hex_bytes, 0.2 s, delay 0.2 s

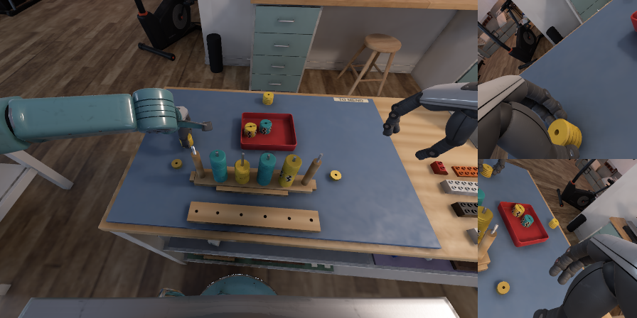R 306 273 225, 0 100 0, -43 0 90, 47, tips 15 16 124, 24 78 125, 6 77 125. L -152 435 367, 0 100 0, 18 0 -98, 33, tips 15 -23 124, 24 -71 125, 6 -71 125. Base. Head 0 56. Camera 473, 0 83 56, 100 0 0

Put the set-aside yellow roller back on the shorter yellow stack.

80080080080080080081A8008008008008008008008008008018087A5800800800DA080D7697DA7F283B7F58008357E9800800800800800
